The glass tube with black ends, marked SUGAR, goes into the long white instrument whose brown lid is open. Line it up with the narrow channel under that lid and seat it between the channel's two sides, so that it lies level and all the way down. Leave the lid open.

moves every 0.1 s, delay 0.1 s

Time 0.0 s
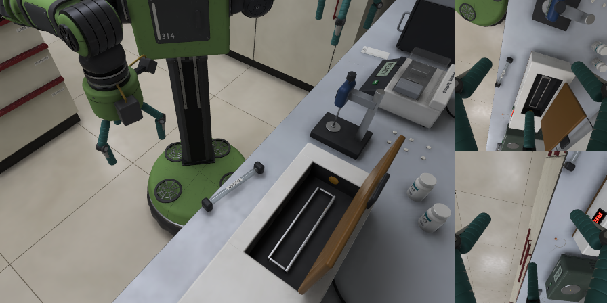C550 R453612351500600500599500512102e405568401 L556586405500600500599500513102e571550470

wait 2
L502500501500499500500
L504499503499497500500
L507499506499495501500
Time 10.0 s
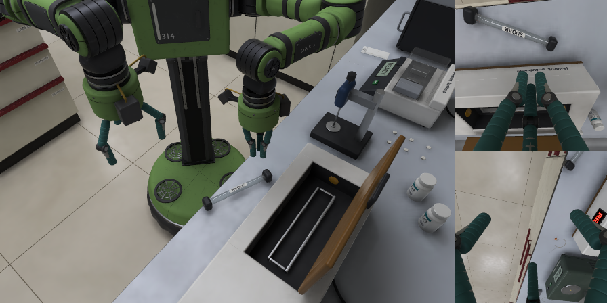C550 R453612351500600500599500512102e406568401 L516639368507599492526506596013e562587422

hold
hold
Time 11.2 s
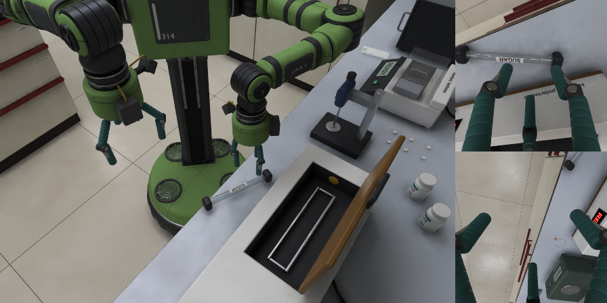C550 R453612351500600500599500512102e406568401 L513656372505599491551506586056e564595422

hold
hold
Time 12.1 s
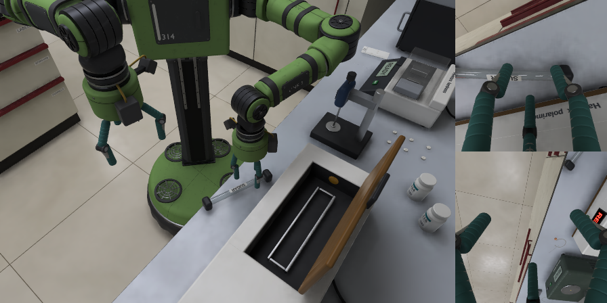C550 R453612351500600500599500512102e406568401 L513670372505600491553505585056e563601421

hold
L500501500
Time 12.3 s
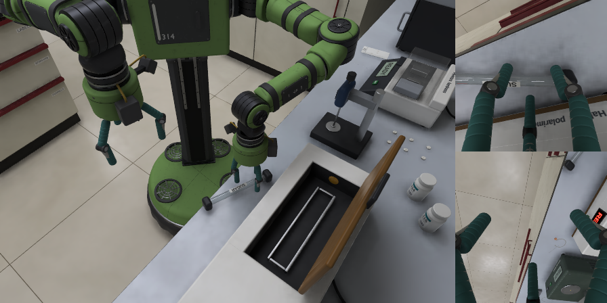C550 R453612351500600500599500512102e406568401 L513673371505600491553505585056e563603421

L500500500500500500460
L500500500500500500460
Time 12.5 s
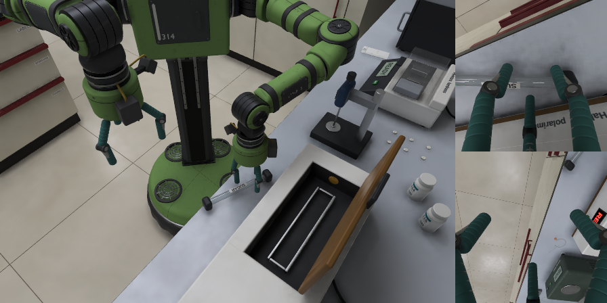C550 R453612351500600500599500512102e406568401 L513673371505600491553505585056e563603421

L500500500500500500460
L500500500500500500475
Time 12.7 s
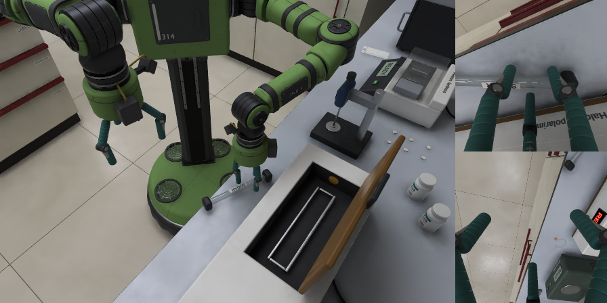C550 R453612351500600500599500512102e406568401 L513673371505600491553505585037e563603421

hold
hold
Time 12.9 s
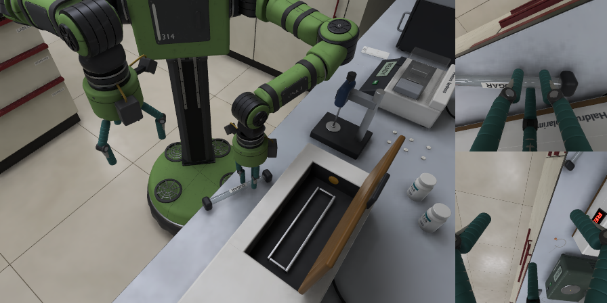C550 R453612351500600500599500512102e406568401 L513673371505600491553505585024e563603421

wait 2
L500490500
L500479500
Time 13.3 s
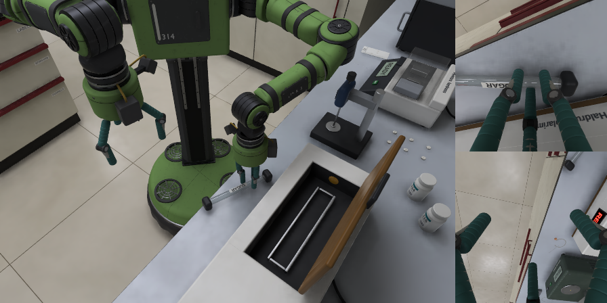C550 R453612351500600500599500512102e406568401 L513673371505599491553505585024e563603421

L501463498499497500500
L502453498500494500500
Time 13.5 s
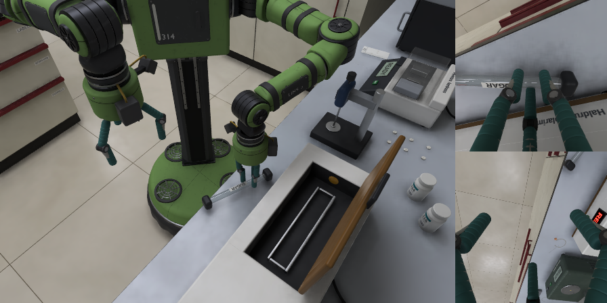C550 R453612351500600500599500512102e406568401 L513670371505599491553505585024e563602421

L504445495500492500500e499472502
L507443493500490500500
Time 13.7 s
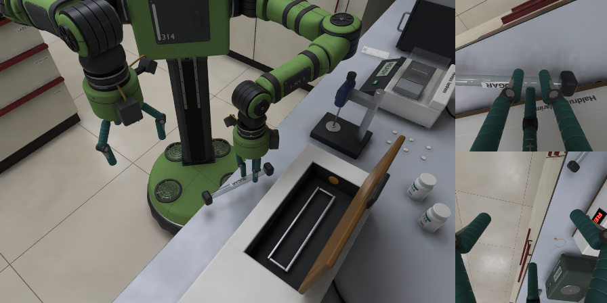C550 R453612351500600500599500512102e406568401 L513663371505599491551505586024e563599422

L511443489500490500500
L516447484500489500500
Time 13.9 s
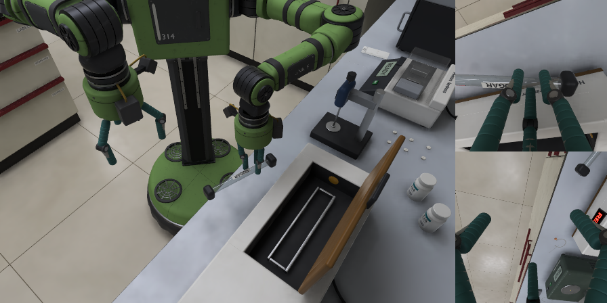C550 R453612351500600500599500512102e406568401 L514653370506599491546505589024e563594422

L523454476500489500500
L530464469500489500500
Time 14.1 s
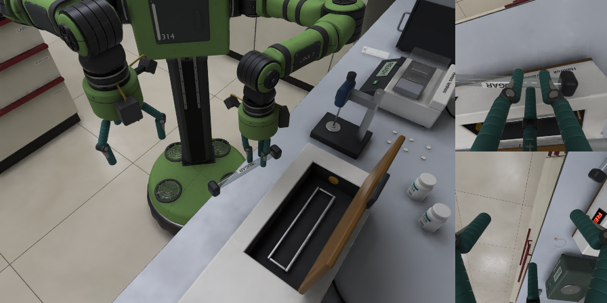C550 R453612351500600500599500512102e406568401 L517643367506599492540505591024e562590422

L536477463500489500500
L540488460499489499500
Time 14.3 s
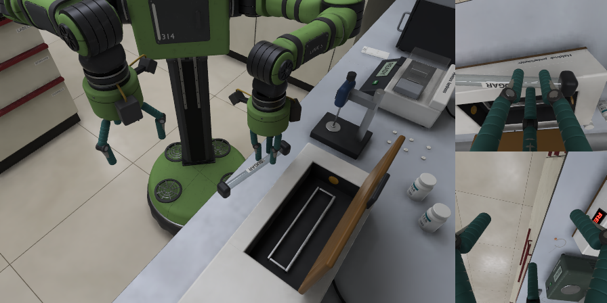C550 R453612352500600500599500512102e406568401 L522636363507600493534505594024e561587422

L541499459499489499500
L541507460499489499500
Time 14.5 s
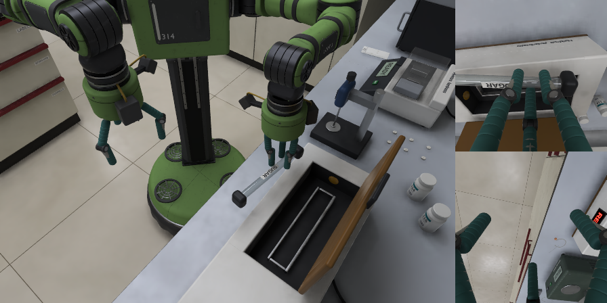C550 R453612351500600500599500512102e406568401 L528633356507600493527505596024e558587420

L537518464499490499500
L531527470499492499500
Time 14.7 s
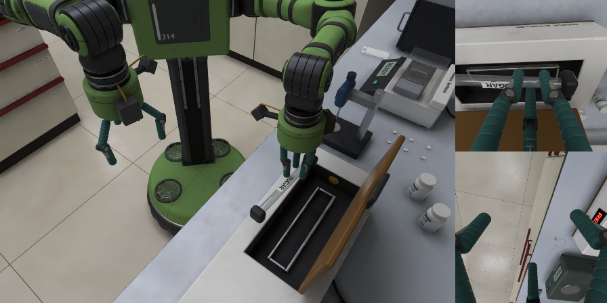C550 R453612351500600500599500512102e406568401 L535634349507600494521504598024e555587418

L521531479499495499500
L512528488
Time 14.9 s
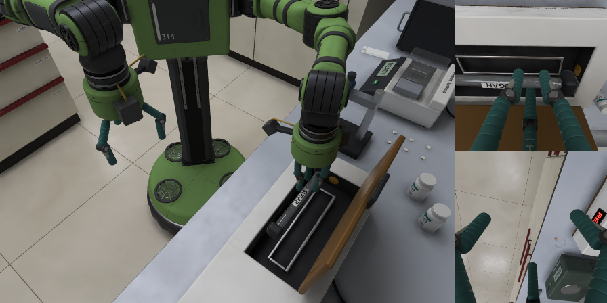C550 R453612351500600499599500512102e406568401 L541638343508600494516504599024e550590415

L505519494
Le500501500
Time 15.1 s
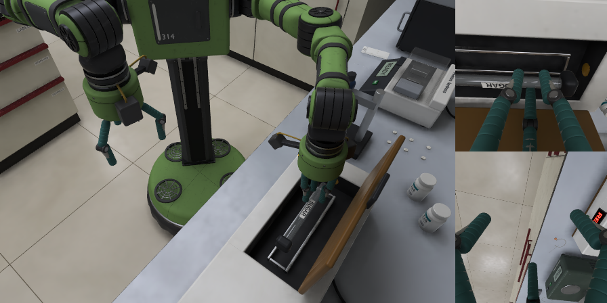C550 R453612351500600500599500512102e406568401 L544643341508600494514505599024e548593413

hold
hold
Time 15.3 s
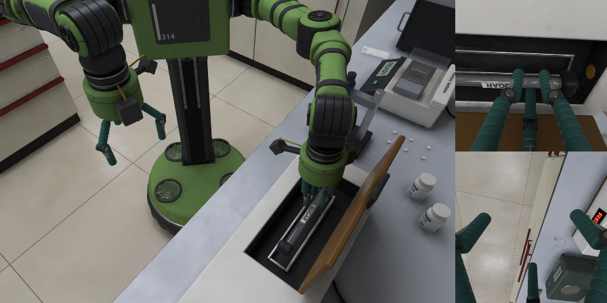C550 R453612351500600500599500512102e406568401 L544645340508599494514505599024e548594413

hold
L500508500
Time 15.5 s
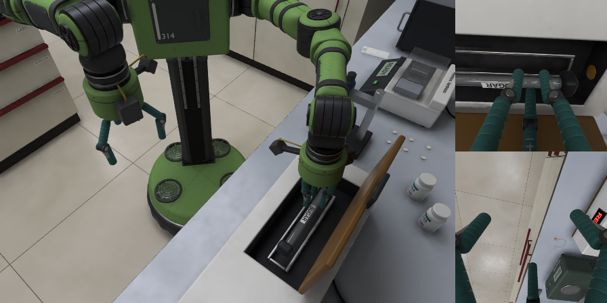C550 R453612351500600500599500512102e406568401 L544645340509599494514505599024e548593413

L500516499
L500522500
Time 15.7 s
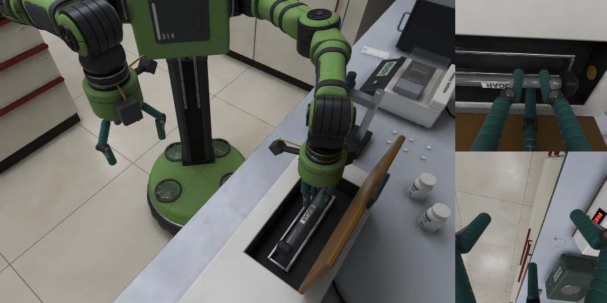C550 R453612351500600500599500512102e406568401 L544646340509599494514505599024e548593413

L500521500
L500516500
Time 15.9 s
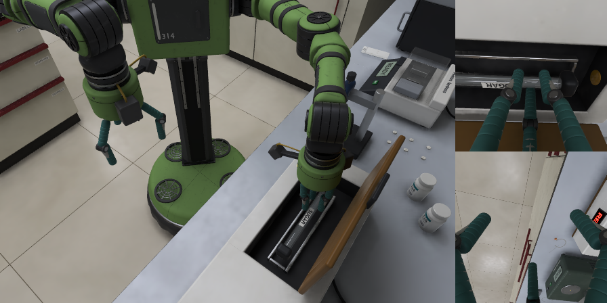C550 R453612351500600500599500512102e406568401 L544650340509599494514505599024e548595413

L500511500
L500506500
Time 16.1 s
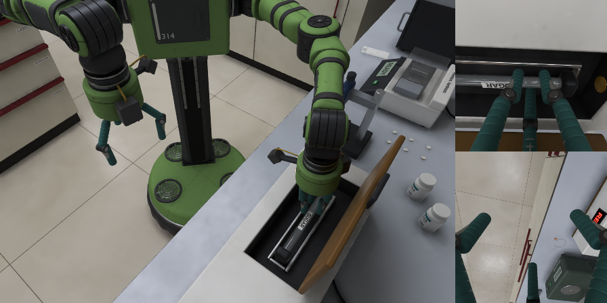C550 R453612351500600500599500512102e406568401 L544653340509599494514505599024e549597413

hold
hold
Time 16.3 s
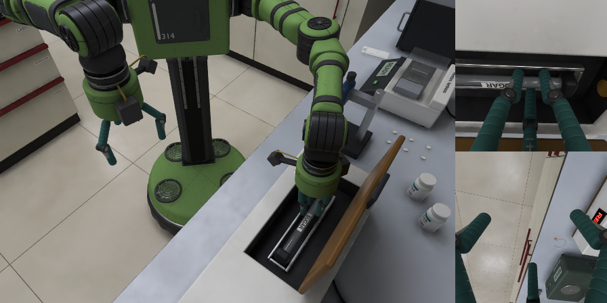C550 R453612351500600500599500512102e406568401 L544654340509599494514505599024e549598413

hold
L500500500500501500519
hold
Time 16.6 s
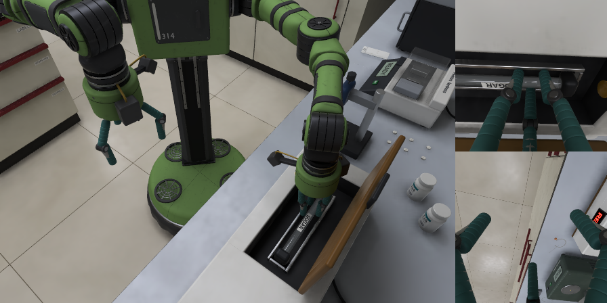C550 R453612351500600500599500512102e406568401 L544655340509599494514505599024e549598413

hold
hold
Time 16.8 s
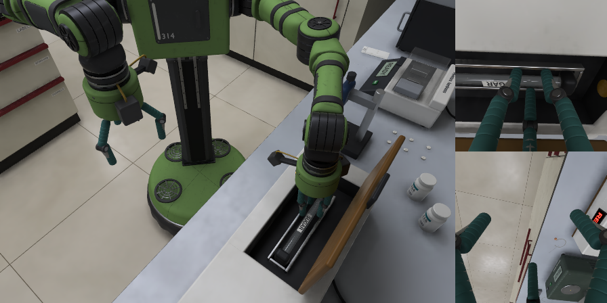C550 R453612351500600500599500512102e406568401 L544654340508599494514505599038e549598413

L500495500
L500486500
